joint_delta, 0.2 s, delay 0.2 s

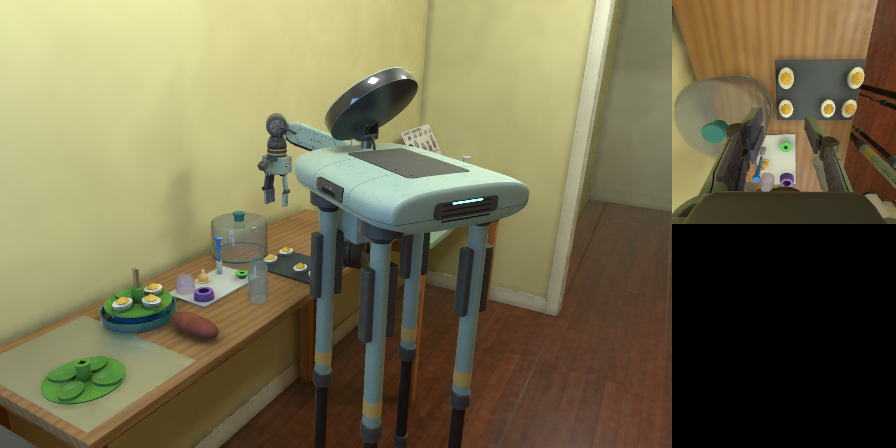R joints 51 111 -59 108 -58 110 -50, 601 60 221, 0 1 -100, -88 -47 0, 53. Torso joints 616. Base. Camera -1044 748 755, 83 -46 -33, -48 -88 3

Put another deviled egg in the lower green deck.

R572457420573438424453500 B500500500
